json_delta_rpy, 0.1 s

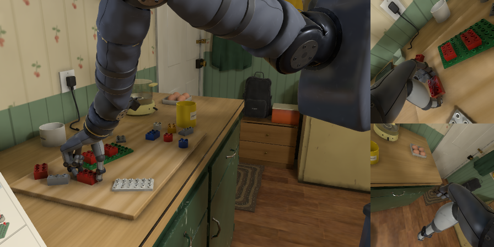R 464 -208 252, 0 0 -100, 100 0 0, 96, tips 15 -12 123, 21 106 124, 4 106 125, -13 107 122, -28 104 102. L 336 583 37, 0 0 -100, -83 -56 0, 54, tips 15 -12 124, 24 -81 125, 6 -81 125, -10 -40 66, -22 -39 60. Base. Camera -374 703 390, 83 -46 -31, -49 -87 0

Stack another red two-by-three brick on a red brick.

{"left": {"position": {"x": -0.3, "y": 0.2, "z": -0.7}, "grip": 0.48, "thumb": {"thumb_x": 0.0, "thumb_y": -1.3, "thumb_z": 0.0}, "index": {"index_x": 0.0, "index_y": 1.5, "index_z": 0.0}, "middle": {"middle_x": 0.0, "middle_y": 1.4, "middle_z": 0.0}}}
